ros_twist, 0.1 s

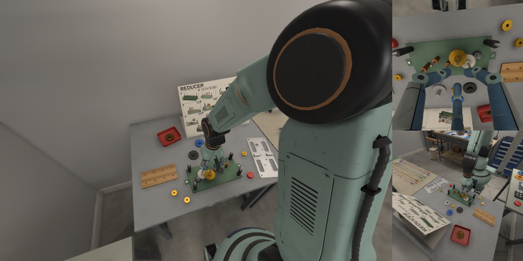R 357 80 108, 0 0 -100, 45 89 0, 29, tips 0 -23 147, 20 11 146, -20 11 146. Base. Camera 44 197 715, 65 -11 -76, -17 -99 0

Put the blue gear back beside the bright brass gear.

twist: {linear: {x: 0.207, y: 0.009, z: 0.020}, angular: {x: 0.00, y: -0.02, z: -0.43}}
gripper: {position: 0.029}
thumb: {thumb_x: 0.000, thumb_y: 0.000, thumb_z: 0.000}
index: {index_x: 0.000, index_y: 0.000, index_z: 0.000}
middle: {middle_x: 0.000, middle_y: 0.000, middle_z: 0.000}
cmd_vel: {linear: {x: 0.000, y: 0.000}, angular: {z: 0.00}}
